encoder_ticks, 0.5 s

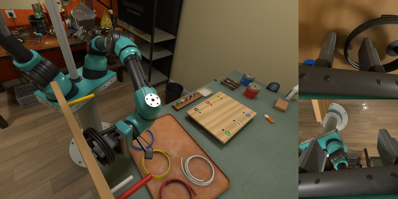R joints -1 -1 82 -20 98 10, 411 -468 553, 0 0 -100, -21 -98 0, 94. L joints -35 74 45 81 59 -17, 625 -424 248, -18 -98 -3, -1 -3 100, 42. Camera 822 -562 661, -31 68 -66, 88 47 6
2037,2038,2984,1817,3168,2161,94,1647,2888,2555,2966,2721,1849,42

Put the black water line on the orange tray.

2037,2038,2984,1817,3168,2161,94,1647,2888,2556,2967,2720,1848,0
